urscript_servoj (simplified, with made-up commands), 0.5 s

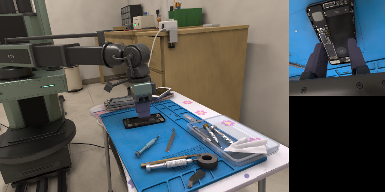R joints -38 152 154 0 -88 -42, 609 442 43, 3 2 -100, -99 17 -2, 37. Torso joints 226. Camera 1170 236 303, -88 34 -33, 38 92 -7
servoj([-0.6697, 0.152, 0.154, -0.0029, -1.5368, -0.7302])
rq_move(154)
set_torso([0.226])

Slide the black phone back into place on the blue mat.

servoj([-0.6734, 0.154, 0.156, 0.0022, -1.5720, -0.7641])
rq_move(22)
